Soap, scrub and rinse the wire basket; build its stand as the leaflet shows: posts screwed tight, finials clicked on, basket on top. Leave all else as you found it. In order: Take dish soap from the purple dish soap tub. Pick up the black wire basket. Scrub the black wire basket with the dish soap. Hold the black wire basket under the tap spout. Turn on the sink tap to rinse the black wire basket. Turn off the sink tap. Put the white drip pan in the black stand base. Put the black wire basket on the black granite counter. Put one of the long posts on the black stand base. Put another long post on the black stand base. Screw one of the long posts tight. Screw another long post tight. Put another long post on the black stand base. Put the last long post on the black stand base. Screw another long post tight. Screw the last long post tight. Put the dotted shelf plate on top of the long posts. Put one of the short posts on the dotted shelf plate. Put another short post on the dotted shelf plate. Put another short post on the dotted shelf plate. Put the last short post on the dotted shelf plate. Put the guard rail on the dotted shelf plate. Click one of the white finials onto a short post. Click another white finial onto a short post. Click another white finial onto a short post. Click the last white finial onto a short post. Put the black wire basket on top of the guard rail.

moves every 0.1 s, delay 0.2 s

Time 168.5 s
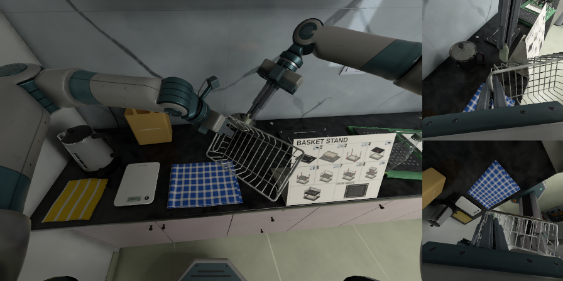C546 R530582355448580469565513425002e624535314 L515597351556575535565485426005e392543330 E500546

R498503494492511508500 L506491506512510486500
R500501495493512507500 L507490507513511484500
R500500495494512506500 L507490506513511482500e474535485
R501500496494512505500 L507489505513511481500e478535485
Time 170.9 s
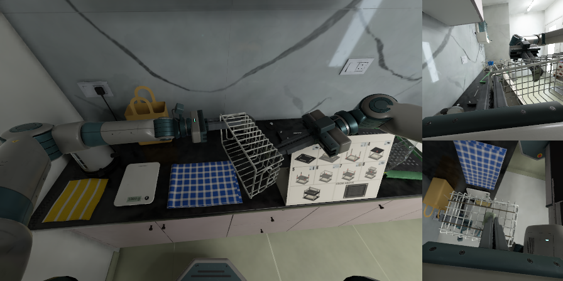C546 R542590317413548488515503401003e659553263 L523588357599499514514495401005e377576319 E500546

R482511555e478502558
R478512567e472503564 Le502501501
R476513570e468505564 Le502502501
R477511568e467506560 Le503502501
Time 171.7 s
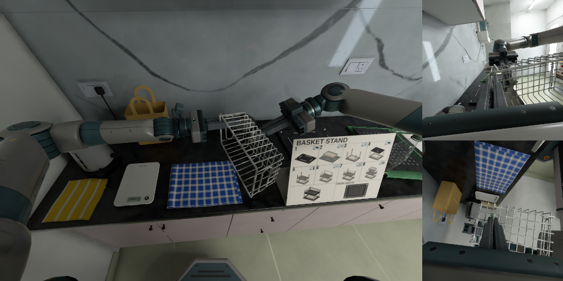C546 R533596350414548485518502402003e645555293 L523587358599500516516496401005e377575319 E500546

R515497444
R518495431
R519496427e527496446
R517496430
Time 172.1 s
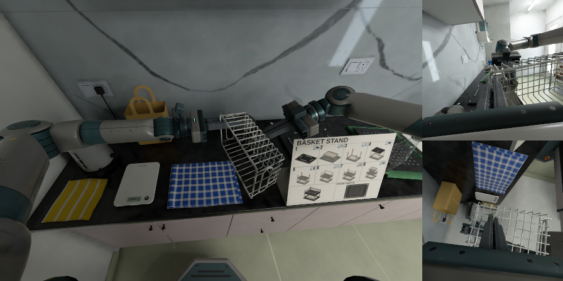C546 R537596337413549488516503401003e652555281 L523587357599499515515495401005e377574319 E500546

R516496435
R509496458
R499496494
R488496530
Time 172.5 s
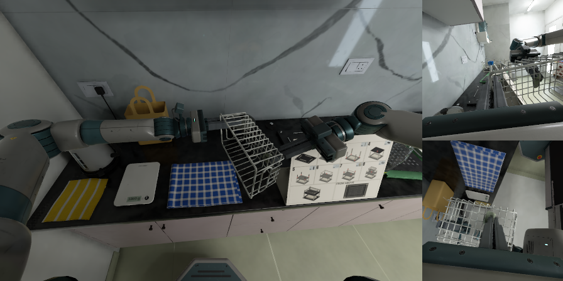C546 R543595317413548488515503401003e659554263 L523587357599499514514495401005e377574320 E500546

R480496556
R476496568e472497566
R474495572
R475494569
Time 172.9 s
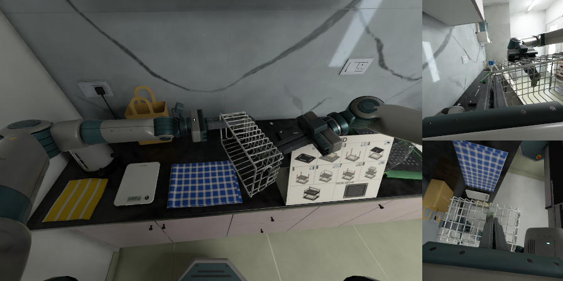C546 R539594329414548485518502402003e654554276 L523587358599499515515495401005e377574320 E500546

R476494564 L501497497
R484495541
R495496506
R507496470
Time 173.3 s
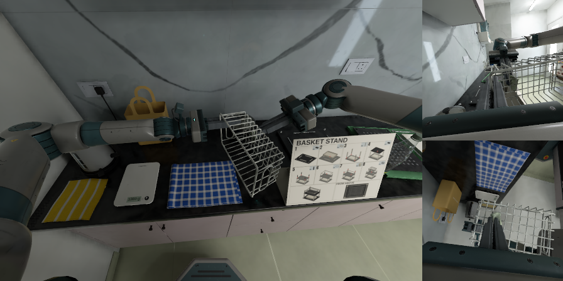C546 R533593350414549485518502402003e645554293 L523587358599499516516495401005e377576319 E500546

R515496444e527498458
R519496431e529498448
R519497427e528499444
R518498431e524501445
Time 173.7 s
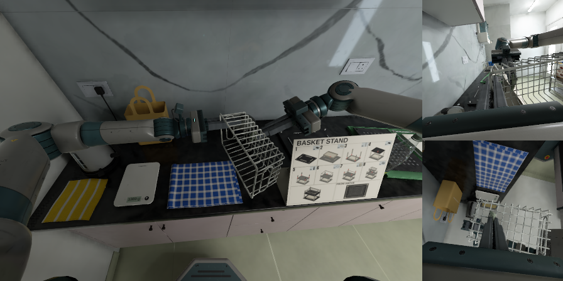C546 R537592337414549488516503401003e651553282 L523587357599499515515495401005e377575319 E500546

R517498435e521501445
R519495448
R525491467
R531487485
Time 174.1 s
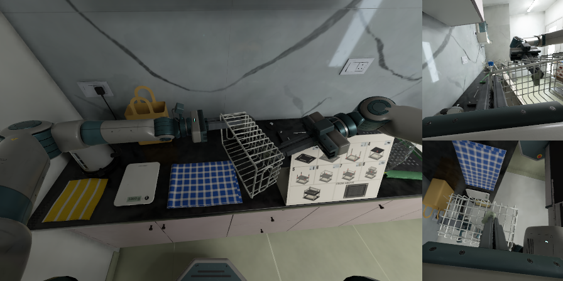C546 R543591316413548488515503401003e659553262 L524587357599498514514495401005e377575320 E500546

R535485496
R529487500
R518491500
R507495499
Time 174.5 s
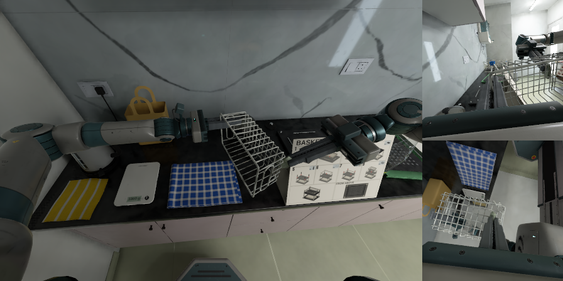C546 R554587313413548487516503401002e662553252 L524587358599499516516495401005e377577319 E500546

hold
hold
hold
hold
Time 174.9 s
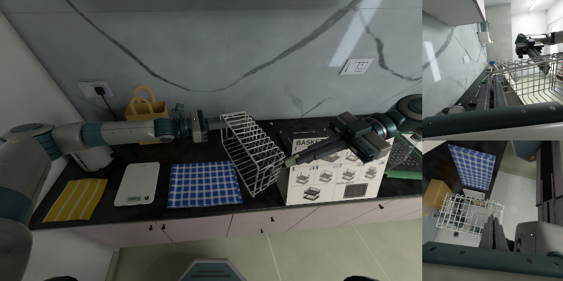C546 R556586313414548487517503401002e662553251 L524587358599499516516495401005e377577319 E500546

hold
hold
R498499499 L498498499
hold
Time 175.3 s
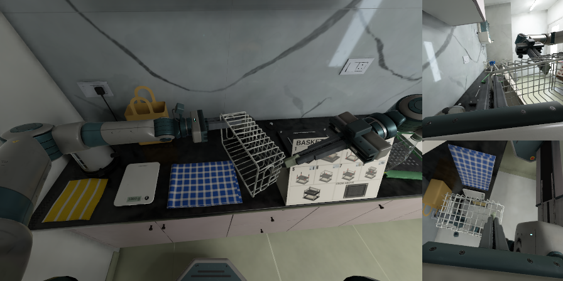C546 R556586313413548487517503401002e662552251 L524587358599499516516495401005e377577319 E500546

hold
hold
L499499499
hold
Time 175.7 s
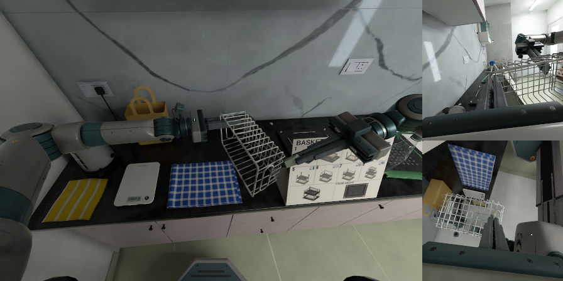C546 R556586313414548487517503401002e662552252 L523587358599499516516495401005e377576319 E500546

R501499499
R513497499
R525494499
R533492499
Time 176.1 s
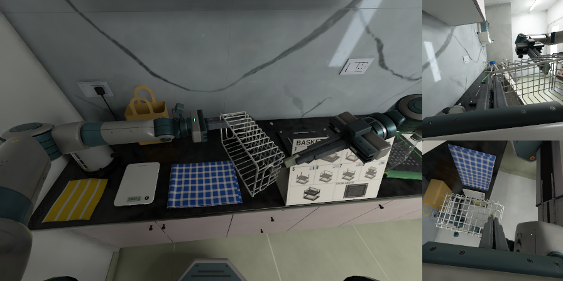C546 R557586313414548486517503401002e662553251 L523587358599499516516495401005e377576319 E500546

R531492499500499499500 L498498498499500501500
R515495503502497496500 L491499496497499504500
R495497507504493492500 L482499494494497509500
R477500513507489488500 L472500491491494513500
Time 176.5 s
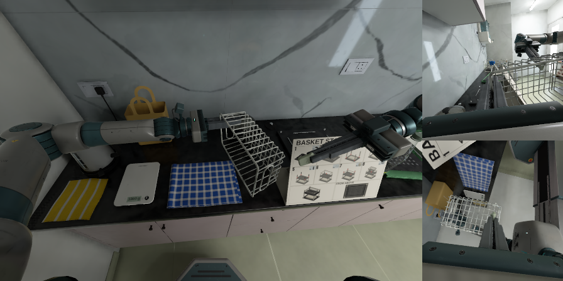C546 R566584313414549486517503402002e662552247 L523587358599500516516495401005e376575319 E500546

R467500516509486485500e485487561 L465501489489493517500
R463501518510485484500 L462501487488492519500
R463501518510485483500 L462501486488492519500
R464501519510485483500 L463500485488492520500e485421487
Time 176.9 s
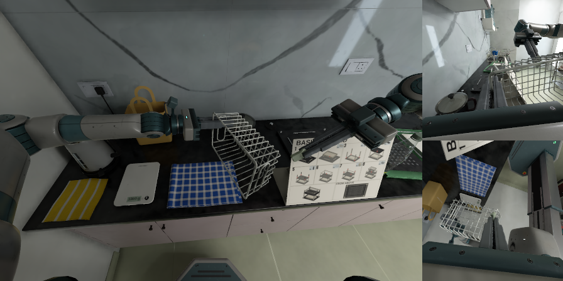C546 R558585318425563479532507406002e659549263 L513588355596519523525488404005e368562315 E500546

R465501519510485484500 L463501484487493520500e491415486
R465500520510485484500 L461500485487492520500e499408484
R465500520510485484500 L460501485487492520500e505408481
R464500520510484483500 L460500485488492520500e508413478
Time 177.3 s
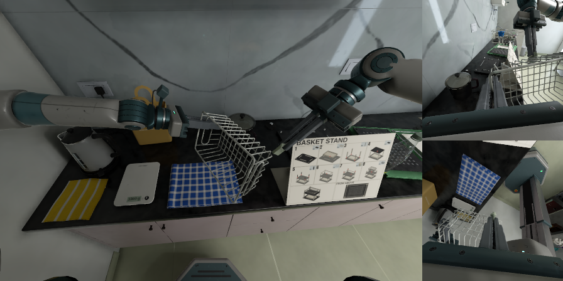C546 R547585325442578475550509414002e649542285 L501588351586543527537482409005e363539310 E500546

R464500520510484483500 L459500485488492521500e507431478
R465500521510484483500 L459500485487491521500e502454480
R465499521511485484500 L460500483487492520500e499468482
R466499522511485484500 L460500482487492520500e500475485
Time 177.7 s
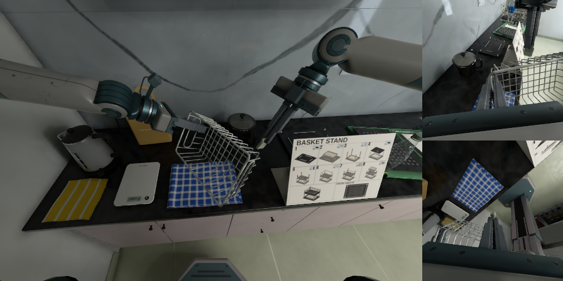C546 R536586332463589475566507425002e633533305 L487588347571564528550481416005e364516302 E500546

R465498522511485484500 L460499482487492520500
R466498522510485483500 L460498482487492520500
R466498522510484483500 L460498483487492520500
R466499522510484483500 L460497483487492520500e509476492
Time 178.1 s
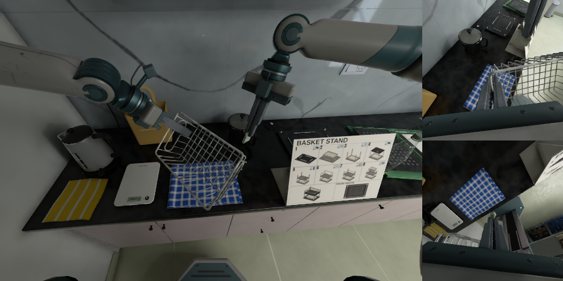C546 R524585340484597481579501439002e613524319 L474589342552582523562483424005e364507297 E500546

R467498522510485484500 L460497483488492520500e512475493
R472497519509487486500 L460496483488492520500e511480496
R478497515507490489500 L460496483488492520500e508490501
R487498509505493494500 L460496483487491520500e508493503
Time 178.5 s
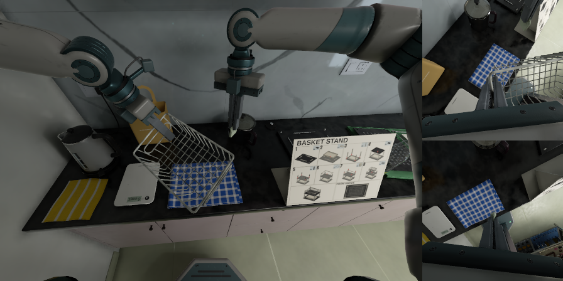C546 R514585347505599490588491453002e591517327 L461588336530594515572488432005e366499293 E500546

L462496483488492519500
L467496485489493517500
L475495488491494514500
L485496492
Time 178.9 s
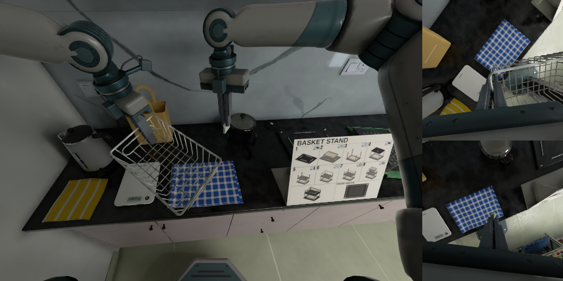C546 R510585350511599495590488458002e585515329 L448587331508600504579496439005e369496293 E500546

hold
hold
L500499499
hold
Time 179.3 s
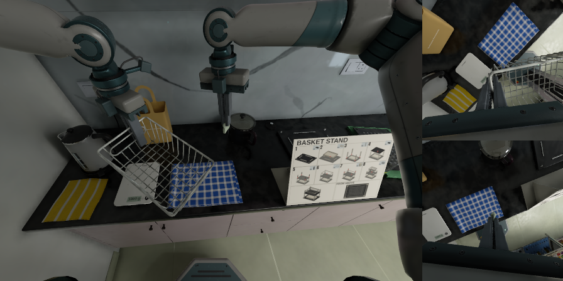C546 R510585350511599495590488458002e584515329 L443587330500600500582500442005e370495293 E500546

hold
hold
hold
R502499499 L503499499
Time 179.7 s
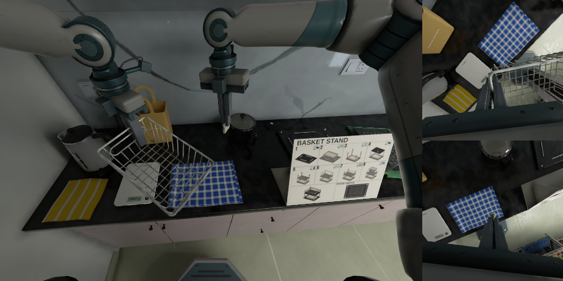C546 R510585350511599495590488458002e584515329 L443587330500600500582500442005e370495293 E500546

R503499499
hold
L503499498
hold
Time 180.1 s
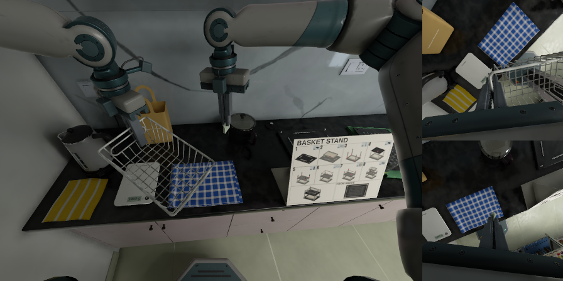C546 R511585350511599495590488458002e585516329 L444587330500600500582500442005e371495293 E500546

hold
hold
B500499500
B501493499
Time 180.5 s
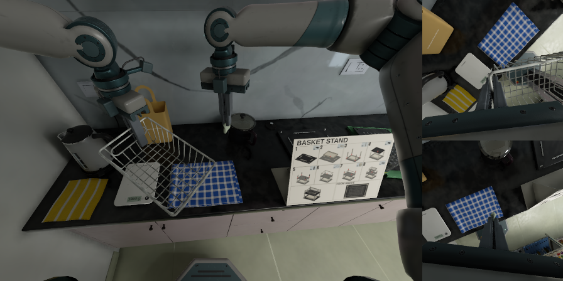C546 R511585350511599495590488458002e585516329 L444587330500600500582500442005e371494294 E500546

L501498499 B503483497
B504472494
B506462492
B507453490
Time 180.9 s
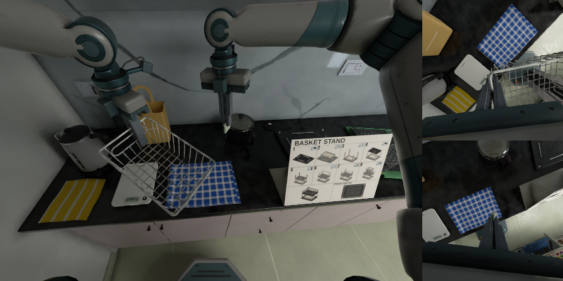C546 R512585350512599495590487458002e588516329 L445587330501600500582499442005e373494294 E500546

B509445489
B509438488
B510434487
B510432486
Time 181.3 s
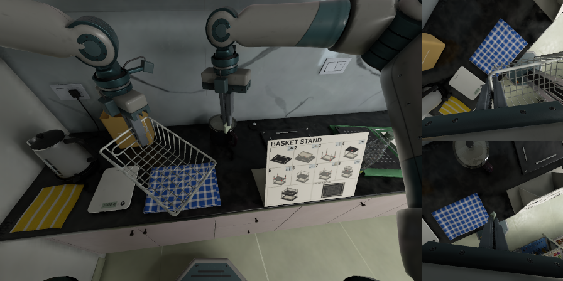C546 R511585350511599495590488458002e586516329 L444587330500600500582500442005e371494294 E500546

B510431486
B510431486
B509433486
B509438487
